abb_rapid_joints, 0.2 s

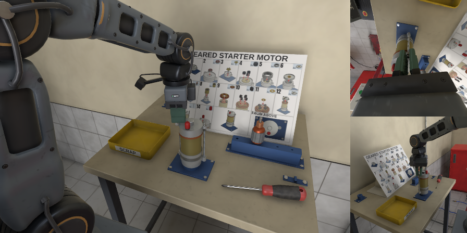R joints 17 2 113 0 65 58, 411 -110 167, 0 0 -100, 96 26 0, 8. Torso joints 408. Base. Camera -63 -289 471, 80 32 -51, 34 -94 -6
MoveAbsJ [17.3,2.0,112.8,-0.3,65.2,57.5], vmax, fine, tool0;
g_MoveTo 8.5;
Set_torso [408.1];
Set_base [0.0,0.0,0.0];

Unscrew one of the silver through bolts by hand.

MoveAbsJ [17.3,1.9,112.7,-0.3,65.3,50.6], vmax, fine, tool0;
g_MoveTo 0.2;
